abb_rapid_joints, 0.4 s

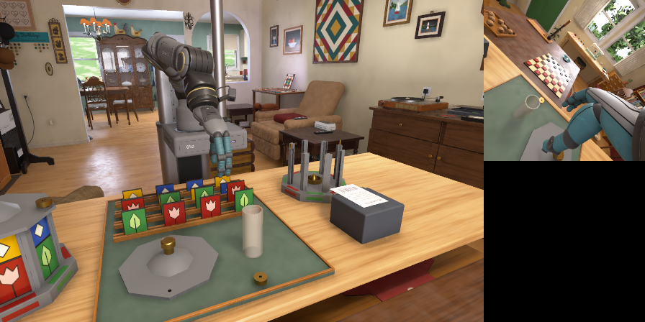R joints -140 -58 -125 64 -55 43 16, 669 -94 197, -1 0 -100, 100 -4 -1, 64, tips 13 1 105, 18 78 105, 3 77 105. Torso joints 582. Base. Camera 1179 -257 381, -88 36 -32, 39 92 -2
MoveAbsJ [-139.9,-57.8,-124.7,64.3,-55.3,42.6,16.4], vmax, fine, tool0;
g_MoveTo 64.0;
Set_thumb [12.6,1.0,104.8];
Set_index [17.7,77.8,105.5];
Set_middle [3.4,77.5,105.3];
Set_torso [581.6];
Set_base [0.0,0.0,0.0];

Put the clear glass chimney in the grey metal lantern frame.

MoveAbsJ [-155.8,-70.5,-125.9,44.8,-62.1,45.8,19.1], vmax, fine, tool0;
g_MoveTo 64.2;
Set_thumb [12.7,0.7,104.8];
Set_middle [3.4,77.3,105.3];
